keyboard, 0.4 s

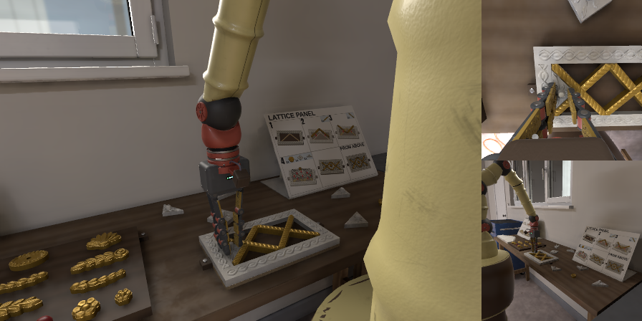R -37 315 493, 2 100 1, 89 -2 46, 22. Base. Camera 1160, -1 27 96, 100 5 0

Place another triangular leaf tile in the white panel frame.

> a1 r6 z6
